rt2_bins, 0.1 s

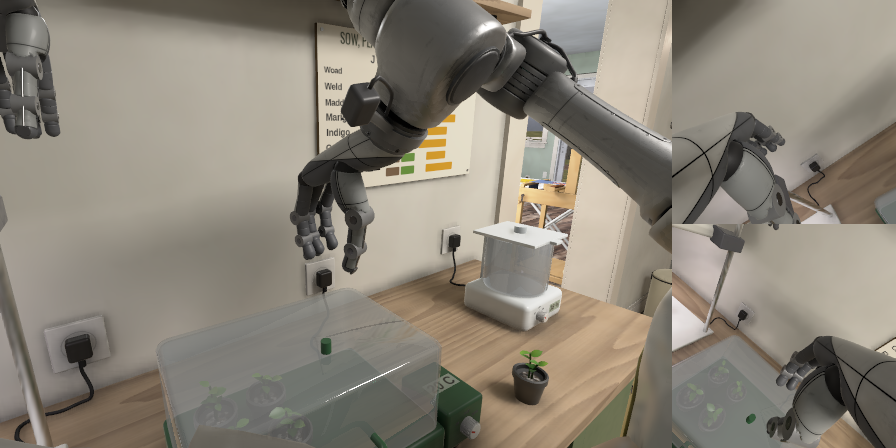R 414 81 324, 5 1 -100, 99 13 5, 43, tips 14 22 134, 25 79 135, 7 84 136, -11 79 131. L 602 329 468, 0 0 -100, -100 0 0, 104, tips 9 10 133, 25 -112 135, 6 -113 135, -11 -113 131. Camera 85 303 467, 79 -55 -26, -57 -82 -1

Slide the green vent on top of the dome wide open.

0 127 128 130 128 128 128 102 128 125 128 128 131 128 128 130 128 128 131 128 128 128 128 128 128 128 0 128 128 128 128 128 128 128 128 128 128 128 128
